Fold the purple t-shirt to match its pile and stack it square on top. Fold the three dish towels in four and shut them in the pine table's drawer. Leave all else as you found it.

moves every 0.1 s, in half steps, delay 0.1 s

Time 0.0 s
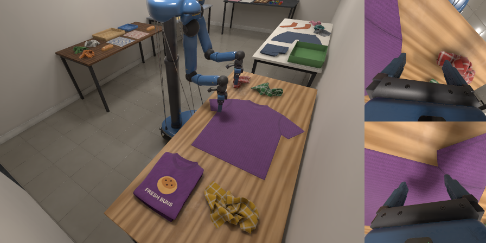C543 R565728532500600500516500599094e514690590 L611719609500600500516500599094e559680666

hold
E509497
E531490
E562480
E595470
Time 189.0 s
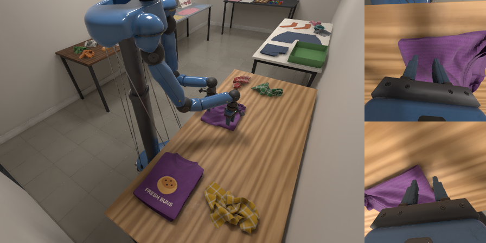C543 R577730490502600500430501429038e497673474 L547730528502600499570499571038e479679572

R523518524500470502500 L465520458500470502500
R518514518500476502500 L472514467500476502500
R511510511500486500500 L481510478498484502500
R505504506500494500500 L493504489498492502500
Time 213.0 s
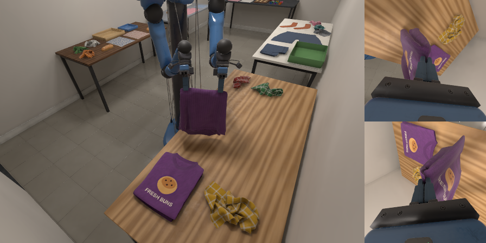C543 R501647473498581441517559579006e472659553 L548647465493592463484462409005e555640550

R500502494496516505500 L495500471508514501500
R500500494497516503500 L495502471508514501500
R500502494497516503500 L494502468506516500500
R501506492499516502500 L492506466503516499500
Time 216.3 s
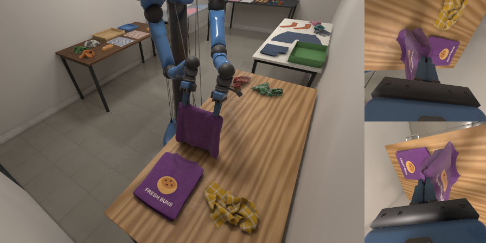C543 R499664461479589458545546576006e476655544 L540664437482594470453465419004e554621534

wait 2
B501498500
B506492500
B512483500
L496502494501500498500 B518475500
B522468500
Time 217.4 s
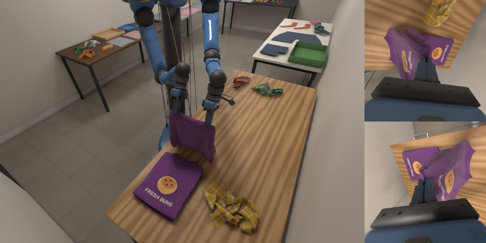C543 R484664442479589459545546576006e461655525 L525664418483594471453466419004e539620515

B523467500
B520472500
B515480500
B509488500
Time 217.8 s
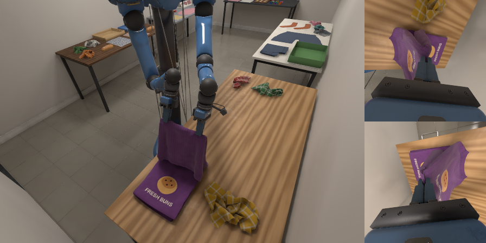C543 R472664426479589459546546576006e449655508 L513664402483594471453466419004e527620498

hold
hold
B500500500
hold
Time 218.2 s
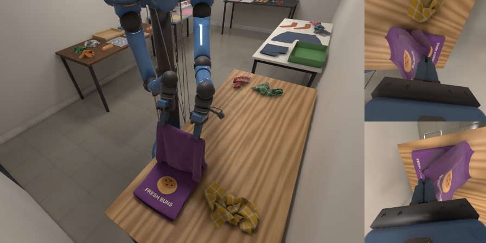C543 R471665424479589459546546576006e448655507 L512665400483594471453466419004e526620497

hold
hold
hold
hold
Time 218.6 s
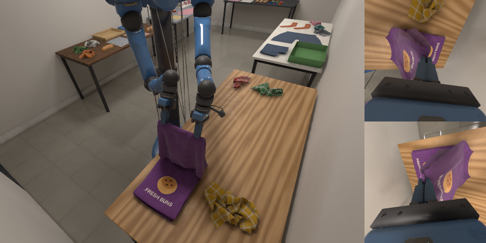C543 R471664424479589458545546576006e448655506 L512664400482594470453466419004e526621497

hold
hold
hold
hold
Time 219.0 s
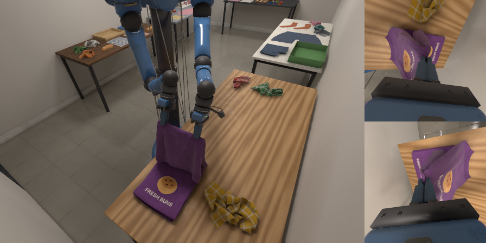C543 R471664424479589458545546576006e448655506 L512664400482594470453466419004e526620497

hold
hold
hold
hold
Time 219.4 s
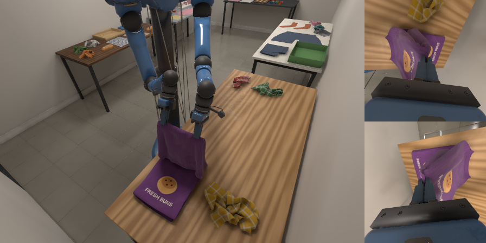C543 R471664424479589459545546576006e448655506 L512664400482594471453466419004e526620497

hold
hold
hold
hold
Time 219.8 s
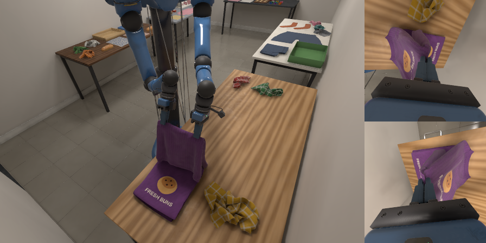C543 R471664424479589458545546576006e448655506 L512664400482594470453466419004e526620497

hold
hold
hold
hold
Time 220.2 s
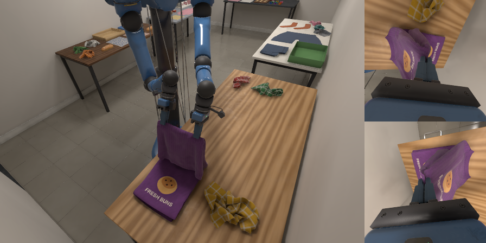C543 R471664424479589459545546576006e448655506 L512664400482594471453466419004e526620497

hold
hold
hold
hold
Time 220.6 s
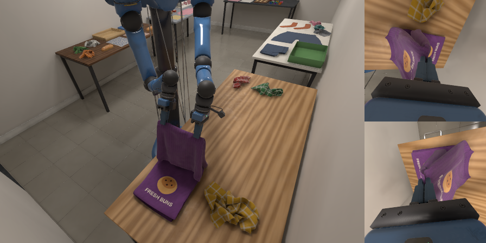C543 R471664424479589458545546576006e448655506 L512664400482594471453466419004e526620497

hold
hold
hold
hold
